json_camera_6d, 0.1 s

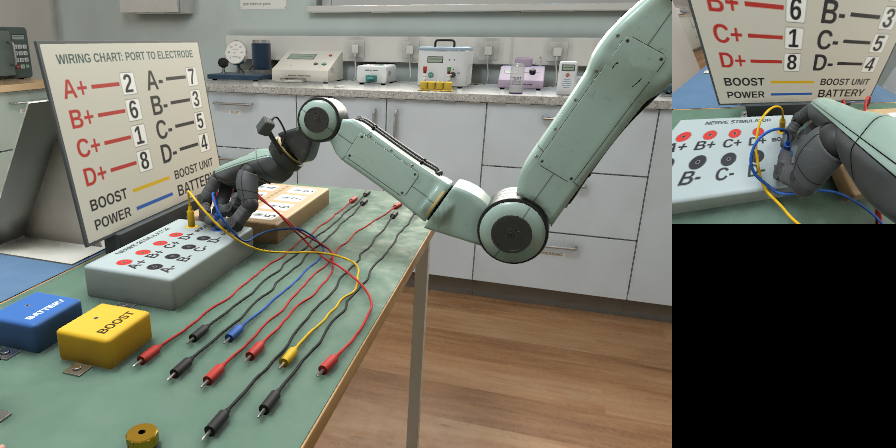R -203 11 992, -36 93 -9, -72 -22 66, 0, tips 22 44 126, 27 68 130, 8 54 76, -14 51 68. Base. Camera 1084, 1 -95 -30
{"arm": {"position": [-0.203, 0.011, 0.992], "rotation": [-0.590, -0.300, -0.749, -0.722, -0.220, 0.656], "gripper": 0.000, "thumb": [0.022, 0.044, 0.126], "index": [0.027, 0.068, 0.130], "middle": [0.008, 0.054, 0.076], "ring": [-0.014, 0.051, 0.068]}, "base": [0.000, 0.000, 0.000]}

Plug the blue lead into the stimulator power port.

{"arm": {"position": [-0.202, 0.015, 0.994], "rotation": [-0.596, -0.296, -0.747, -0.721, -0.212, 0.659], "gripper": 0.001, "thumb": [0.024, 0.055, 0.122], "index": [0.027, 0.055, 0.123], "middle": [0.008, 0.053, 0.076], "ring": [-0.014, 0.052, 0.068]}, "base": [0.000, 0.000, 0.000]}
